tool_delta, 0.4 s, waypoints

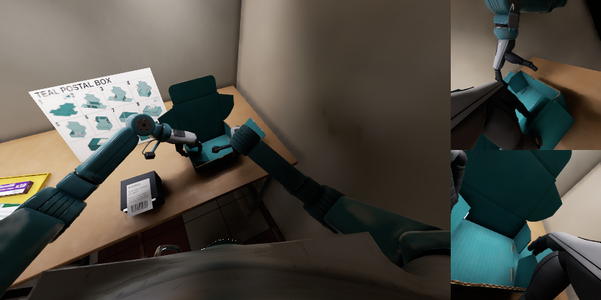R 41 507 390, 1 100 9, 2 -9 100, 96, tips 15 -18 120, 21 111 121, 4 112 122. L -133 503 354, 11 99 4, -94 11 -31, 23, tips 15 -20 124, 15 -72 125, 6 -44 71. Base. Head -6 54. Camera 1416, 0 81 59, 100 0 0

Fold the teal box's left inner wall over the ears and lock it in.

R501503488t500497500i500504498m500503498 L500500501502499494485t500498500i501503500m500500500 B500500500
